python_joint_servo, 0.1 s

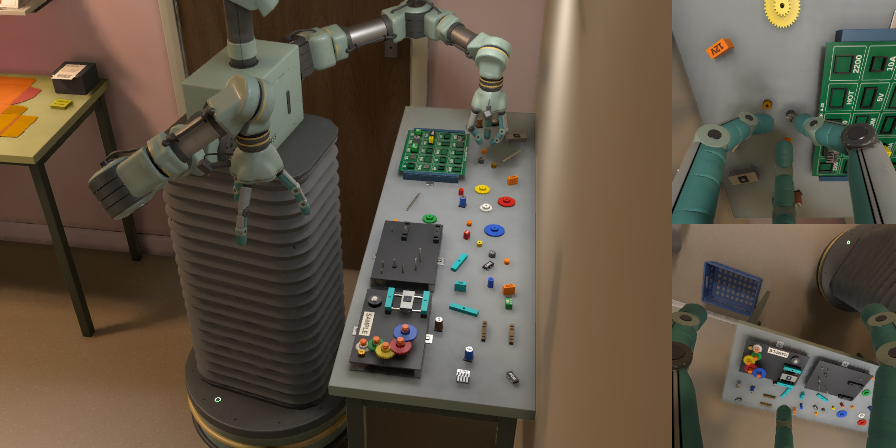R joints 170 77 -131 113 -135 164 53, 286 -444 320, 0 0 -100, 0 100 0, 142, tips 0 -82 147, 71 41 147, -71 41 147. L joints 100 51 -102 87 -116 103 -137, 538 347 95, 0 0 -100, -77 -64 0, 23, tips 0 19 147, 16 -10 147, -17 -9 147. Torso joints 342. Base. Camera 905 -1489 1164, -33 74 -59, 92 38 -4
right.servo_j([2.970, 1.346, -2.294, 1.976, -2.349, 2.867, 0.926])
right.gripper.move(0.142)
right.move_thumb(0.000, -0.082, 0.147)
right.move_index(0.071, 0.041, 0.147)
right.move_middle(-0.071, 0.041, 0.147)
left.servo_j([1.739, 0.894, -1.784, 1.524, -2.026, 1.799, -2.392])
left.gripper.move(0.023)
left.move_thumb(0.000, 0.019, 0.147)
left.move_index(0.016, -0.010, 0.147)
left.move_middle(-0.017, -0.009, 0.147)
torso.move(0.342)
base.move(0.000, 0.000, 0.000)

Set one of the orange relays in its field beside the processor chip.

right.servo_j([2.977, 1.348, -2.297, 1.979, -2.351, 2.871, 0.923])
left.servo_j([1.715, 0.712, -1.776, 1.307, -2.004, 1.793, -2.434])
left.move_thumb(0.000, 0.019, 0.146)
left.move_index(0.017, -0.010, 0.147)
